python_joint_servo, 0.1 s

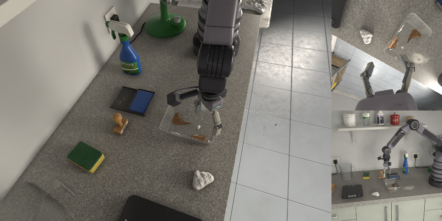R joints -53 50 86 0 43 48, 309 405 1073, 0 0 -100, 7 -100 0, 68. Camera 508 657 1543, -20 -56 -80, -90 43 -7
arm.servo_j([-0.919, 0.880, 1.509, 0.001, 0.758, 0.845])
arm.gripper.move(0.068)

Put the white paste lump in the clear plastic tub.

arm.servo_j([-0.923, 1.032, 1.296, 0.003, 0.810, 0.821])
